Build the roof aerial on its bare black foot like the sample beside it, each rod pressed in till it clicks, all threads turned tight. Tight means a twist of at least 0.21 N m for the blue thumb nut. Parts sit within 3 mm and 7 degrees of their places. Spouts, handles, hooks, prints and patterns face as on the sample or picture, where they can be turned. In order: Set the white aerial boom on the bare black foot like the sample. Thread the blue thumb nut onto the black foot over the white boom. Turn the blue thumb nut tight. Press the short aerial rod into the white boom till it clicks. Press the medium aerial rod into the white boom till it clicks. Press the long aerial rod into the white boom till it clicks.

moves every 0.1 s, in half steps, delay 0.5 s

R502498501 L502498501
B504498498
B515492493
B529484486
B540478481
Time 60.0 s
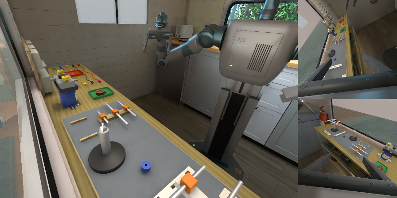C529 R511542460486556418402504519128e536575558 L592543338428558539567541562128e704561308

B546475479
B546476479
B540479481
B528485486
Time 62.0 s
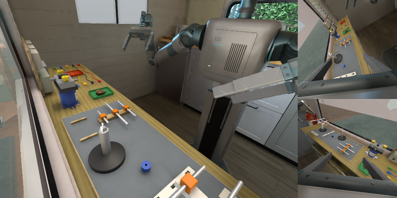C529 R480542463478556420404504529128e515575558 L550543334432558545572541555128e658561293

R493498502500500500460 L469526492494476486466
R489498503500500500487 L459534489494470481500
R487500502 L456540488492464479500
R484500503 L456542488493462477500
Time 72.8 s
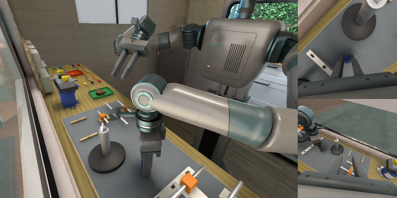C529 R471553385463566435413500550039e458543496 L502604324500600500487500599029e585545305

R587540425505514497500e510470358 L496412480500460500500e487426494
R587540425505514497500e513446361 L496410480500458500500e489420494
R588540423506512496500e521434364 L496410480500458500500e490422497
R587540421506512496500e529428364 L496410480500458500500e491426503
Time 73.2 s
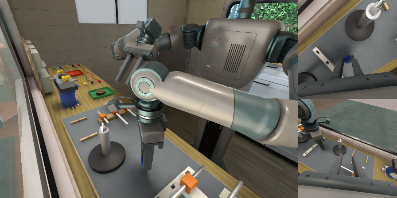C529 R478557377461567437415500553039e458546483 L501595323500600500479500598029e584541304

R585540420504512495500e539426367 L496410480500458500500e492422504
R584540422504512495500e550424371 L496410480500456500500e491426510
R584540422504512495500e560422374 L494410481500456500500e487426515
R584538424506512496500e570428380 L494410481500458500500e490424518
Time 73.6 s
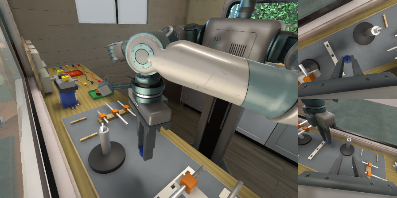C529 R493564363457570443420500560039e460543456 L500579319500600500456500590028e583528303

R584538422506512496500e579462387 L495410482500458500500e489428520
R584540424504512493500e582494396 L495412482499458502500e487434521
R584546424504512493500e586498404 L495416484499460502500e486432525
R580552427504512495500e587506415 L495424484498464499500e486436529
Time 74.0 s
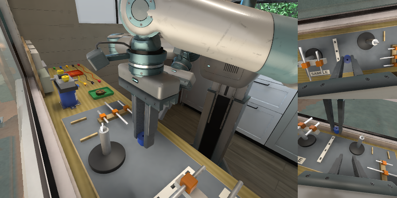C529 R508572348454573449425500567039e467529431 L499563315500600500433500574028e582514303

R568560438501510496500e577524430 L497440489498472499500
R555568453501506496500 L500460494498482499500
R532562473 L498480499500490500500
R514546488 L497490501
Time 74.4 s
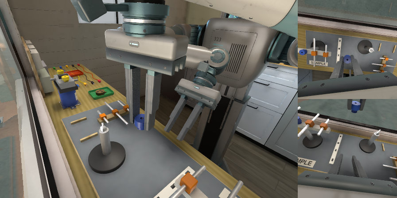C529 R523580333452576455431500573039e481521409 L498547311500600500416500554028e581500306

R504524499498500499500 L499496504
hold
hold
R501498503
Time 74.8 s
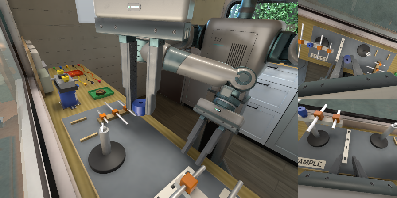C529 R535591322451578460436500577039e496524394 L497538309500600500408500539028e580491310

hold
hold
hold
R497498503 L500498506
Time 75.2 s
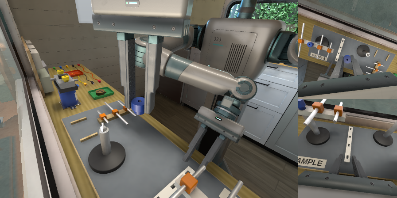C529 R536596321452578460436500577039e499528393 L497537309500600500408500538028e579490310

R496498505 L498500508
R496498505
hold
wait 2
R499500502
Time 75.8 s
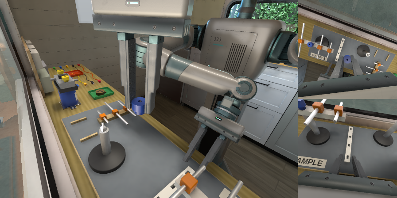C529 R536596321452578459436500577039e498528393 L497537308500600500408500538028e579490310

R497506501
R494516498
R493522496
R491526495
R493526496
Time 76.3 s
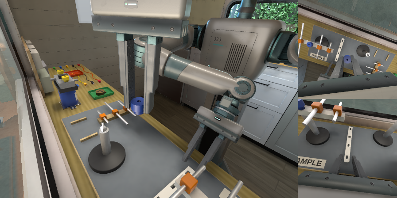C529 R535596321452578459436500577039e498528393 L496537309500600500408500538028e579490311

R493522496
R494514498
R498506499
hold
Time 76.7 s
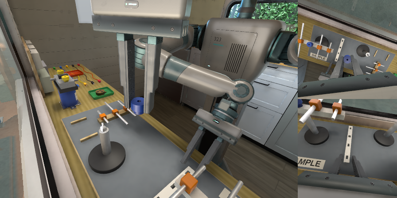C529 R534599320452578460436500577039e498530394 L496537309500600500408500538028e579490311

hold
R501498503501500498462
hold
hold
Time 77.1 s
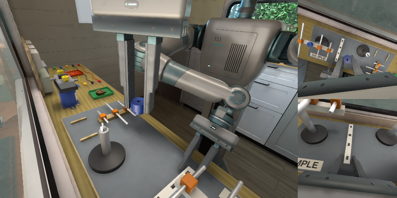C529 R533603319452578460436500577039e498533394 L496537309500600500408500538028e579490311

hold
hold
hold
R499486504 L501498504500490500500
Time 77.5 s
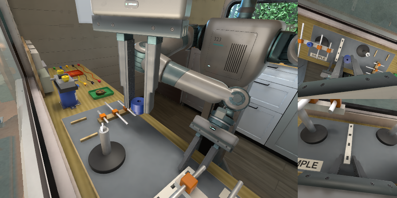C529 R533604319452578460436500577027e498533394 L496537309500600500408500538028e579490311

R499474504 L501498504500480500500
R492464506498496499500 L501496504500474500500
R483464507497490501500 L503496505500474500500
R463462515499480502500 L503496505500474500500
R445458520499470502500 L501498504498472499500
R431456526500464500500e410450584 L499498504498472499500
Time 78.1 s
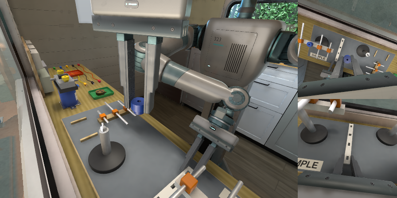C529 R533604319452578460436500577024e498533394 L496537309500600500407500538028e579490311

R424456528500460500500 L499498504500472500500
R421452531500458500500 L501498504500474500500
R422450532500456500500 L503498503500474500500
R422444534500456500500 L503498503500474500500
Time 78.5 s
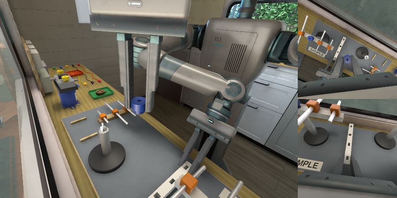C529 R530598320455578457431500573024e493528397 L496537309500600500402500521028e579490311

R424442534500458500500e431454627 L503498503500472500500
R421438535498458499500e445450625 L501498503500472500500
R423436538498458499500 L503498503500472500500
R422432540500456500500 L503498503500474500500
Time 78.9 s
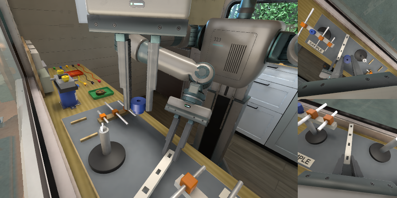C529 R517590324467578447416500554024e477520414 L496537309500600500400500503028e579490311

R422428540499456502500 L504498501500474500500
R423432538499458502500 L504498501500472500500
R423442536497458501500 L504498501500472500500
R426454535500458500500 L502498501500472500500
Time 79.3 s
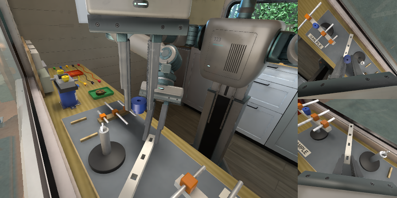C529 R502580330483578440404501529024e464511437 L496537309500600500401500486028e579489311

R426464535499456502500 L502498501500474500500
R428476535499456502500 L502498501500474500500
R428484533497456501500 L504498499499474502500
R431492532498456499500 L504498499500472500500
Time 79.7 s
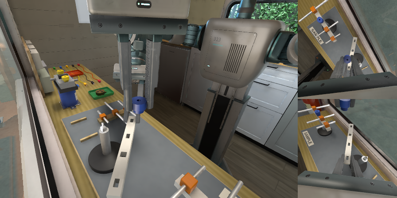C529 R488568337500578438400501501024e458503458 L496537309500600500405501469028e579489311

R431498532500456500500 L506498500500472500500
R431504530499456502500 L504498501500472500500
R432510528499458502500 L504498501500474500500
R437512526499460502500
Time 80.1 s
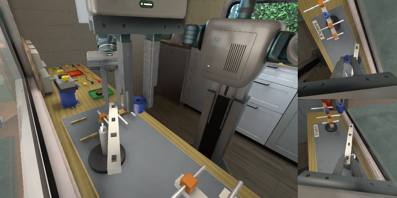C529 R475562343514578439402501478024e456505469 L496537309500600500411501455028e579489311

R446514524499464502500 L504498501500492500500
R458512520499472502500
R472510514499480502500
R487504508
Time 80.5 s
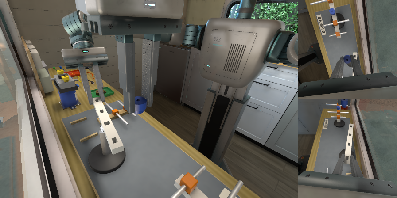C529 R460561350533578447414501449024e455513469 L496537309500600500421500439028e580489311

hold
hold
R504496501500500500500
hold
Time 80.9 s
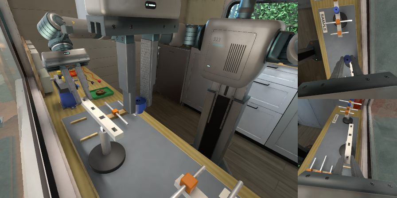C529 R448564354544578455428501430024e456517462 L496537309500600500426500433028e580488311

hold
R504498499
R505498497 L506498500
R508498496 L509498499
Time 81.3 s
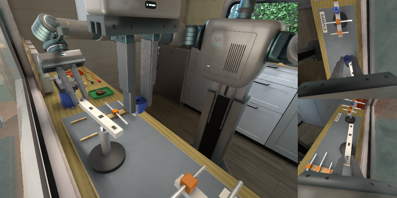C529 R446564355546578457431500427024e456517460 L496537310500600500426500433028e580488311

hold
L507498498
L504498499
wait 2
R506500502498498499500
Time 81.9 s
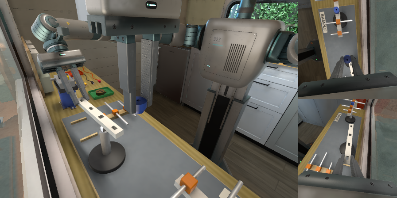C529 R446565355546578457431500427024e457517459 L496537309500600500426500433028e580488311

R506502502
R506508502
R504512501
R504516501
R504518501
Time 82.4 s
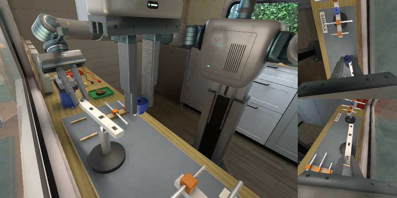C529 R447565355546578457431500427024e457517459 L496537309500600500426500433028e580488310

R504520501
R502520501e503508484 Le490504505
R502518501
R504516501
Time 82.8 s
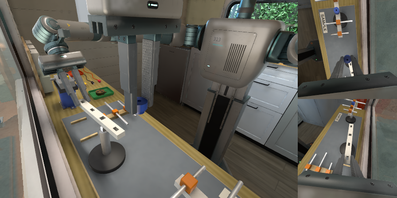C529 R447566355546578457432500427024e456518459 L496537309500600500426500433028e580488311

R504512499500498500500
R504508501
hold
hold
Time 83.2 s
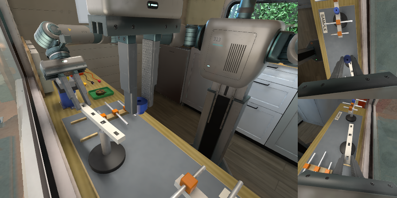C529 R447570355546578457432500427024e456520460 L496537309500600500426500433028e580488311

hold
R508498502500502500500 L498504508500498500500
R511498506500506500500 L486514517500494500500
R513498511502512501500 L468530534499488502500
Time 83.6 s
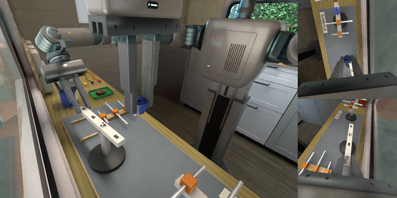C529 R447573355547577457432500426024e456521459 L496537309500600500426500433028e580488310

R517498514502516501500 L450544549499482502500
R517498512500514500500 L439554560499478502500
R516500509501510498500 L432560566500474500500
R511500504501506498500 L429564570499474502500
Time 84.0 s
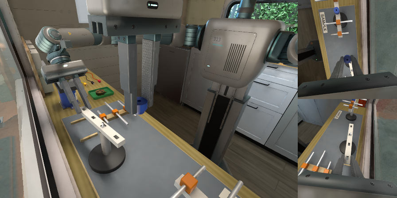C529 R447573355546577457432500427024e456521460 L496537309500600500426500432028e580488311

L430566568499474502500
L435562563499476502500
L444558557499478502500
L462548540499484502500
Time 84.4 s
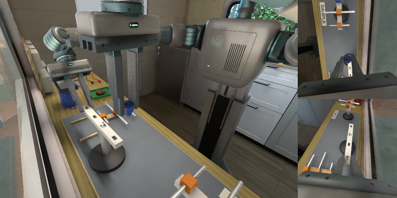C529 R449573357543578454426500432024e455521467 L489543316500600500432500427028e572492316

L482536524
L495518509499496502500
L503506503
hold
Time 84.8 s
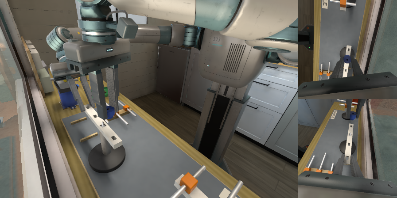C529 R449573358541578452424500435024e455521469 L474557329500600500446500416028e560499327

hold
hold
hold
L504500499500506500500
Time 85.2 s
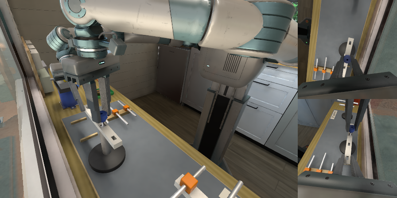C529 R449573358541578452424500435024e455521469 L468564335500600500453500412028e555503333

L504502499500510500500
L504502501500512500500
L506502502500512500500
L505502504500514500500
L506506502500516500500
L504510501500512500500
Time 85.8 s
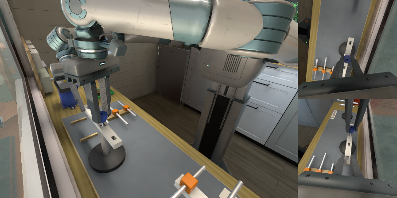C529 R449573358541578452424500435024e455521469 L468565335500600500452499412028e555503333

L504512501
L504512501
L504510499
L506506500
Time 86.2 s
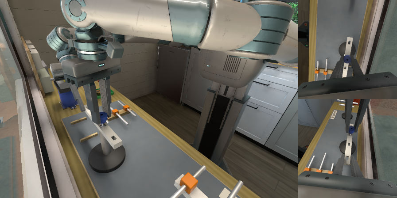C529 R449573358541578452424500435024e455521469 L468565335500600500445500416028e554504333

L504504499502508501500
L504502501500544500500
L504502501500584500500
L504502501500614500500
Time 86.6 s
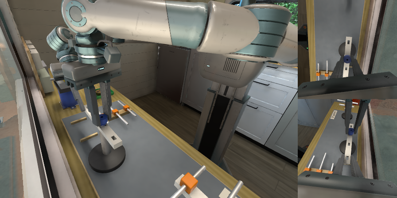C529 R449573358541578452424500435024e455521469 L468568335500600500441500419028e554505333

L504502501500624500500
L504502501500626500500
L504502501500626500500
L504502501500626500500
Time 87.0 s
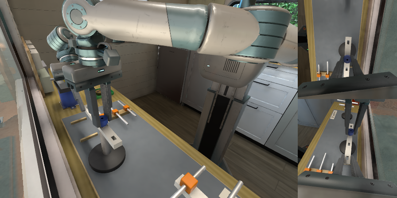C529 R449573358541578452424500435024e455521469 L468569335500600500434500425028e554505333

L504502501500626500500
L504502501500624500500
L504502501500624500500
L504502501500626500500
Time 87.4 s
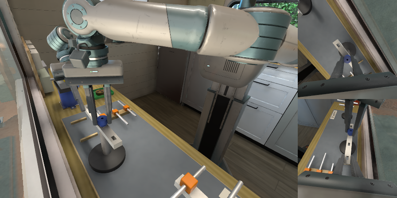C529 R449573358541578452424500435024e455521469 L468569335500600500401500488028e554506333

L504502501500626500500
L504502501500626500500
L504502501500626500500
L504502501500626500500
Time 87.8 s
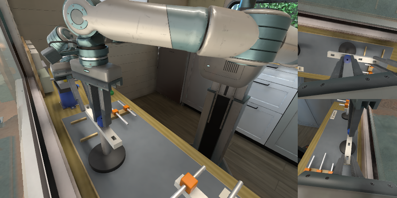C529 R449573358541578452424500435024e455521469 L468569335500600500421500561028e554507333

L504502501500626500500
L504502501500626500500
L504502501500626500500
L504502501500626500500
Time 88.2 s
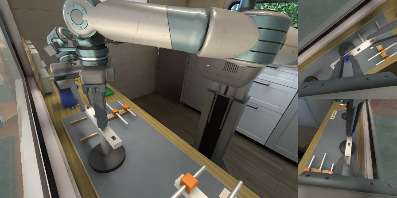C529 R449573358541578452424500435024e455521469 L468569335500600500487500599028e554507333

L504502501500626500500
L504502501500626500500
L504502501500626500500
L504502501500626500500
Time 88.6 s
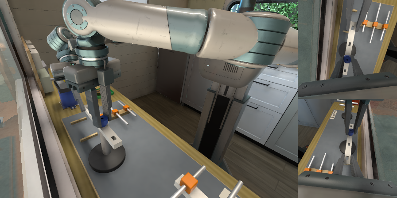C529 R449573358541578452424500435024e455521469 L468569335500600500561500579028e554508333

L504502501500626500500
L504502501500626500500
L504502501500624500500
L504502501500624500500
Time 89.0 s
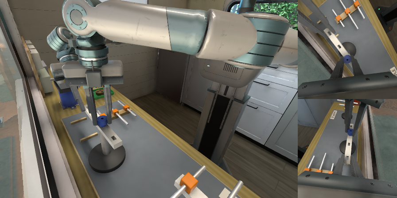C529 R449573358541578452424500435024e455521469 L468569335500600500599500513028e554508333

L504502501500618500500
L504502501500584500500
hold
hold
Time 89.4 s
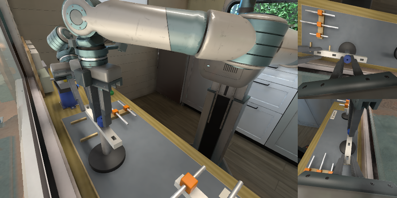C529 R449573358541578452424500435024e455521469 L468569335500600500580500439028e554508333

hold
hold
L504502501500456500511
L504502501500410500500
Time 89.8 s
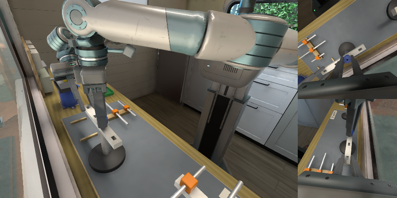C529 R449573358541578452424500435024e455521469 L468569335500600500527500404028e554508333

L504502499500378500500
L504498499499372502500
L506498500499370502500
L506498500500370500500
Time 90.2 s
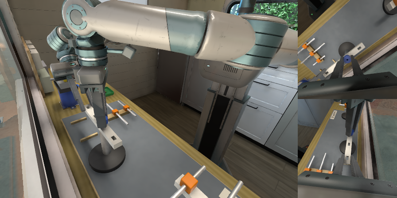C529 R449573358541578452424501435024e455521469 L468569335500600500517500401028e554508333

L506498500500370500500
L504498501500370500500
L504498501499370502500
L504498501499370502500
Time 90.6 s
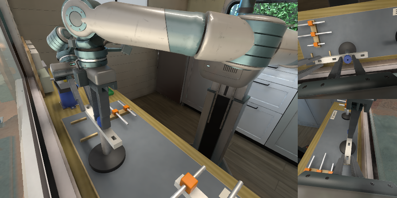C529 R449573358541578452424501435024e455521469 L468569335501600500565500424039e554509333

L506496500499370502500
L506496500500370500500
L504498499500370500500
L504498499500370500500
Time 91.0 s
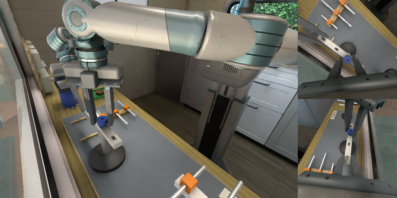C529 R449573358541578452424501435024e455521469 L468569335501600500600499506039e554508333

L504498499499370502500
L506498500499370502500
L506498500499370502500
L506498502500370500500
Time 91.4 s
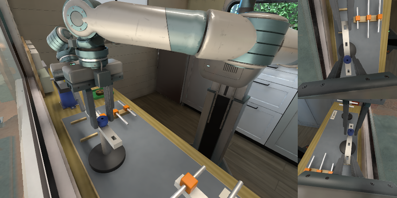C529 R449573358541578452424501435024e455521469 L468569335500600500564500577039e554508333

L504498501500370500500
L504498501500370500500
L504498499500370500500
L506498500500370500500
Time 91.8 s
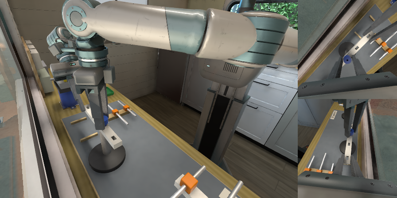C529 R449573358541578452424501435024e455521469 L468569335500600500487500599039e554507333

L506498500500370500500
L506498500500372500500
L504498499500372500500
L504498501500370500500
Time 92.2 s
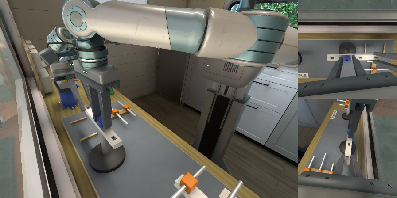C529 R449573358541578452424501435024e455521469 L468569335500600500419500559039e554507333

L504498501500370500500
L506498502500384500461
L506498500500460500500
L506498500500546500500
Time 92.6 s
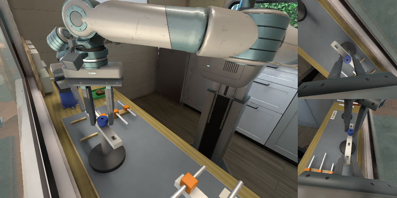C529 R449573358541578452424501435024e455521469 L468569335500600500402500481039e554506333

L506498500500606500500
L504498499499626502500
L504498499499630502500
L504498499500630500500
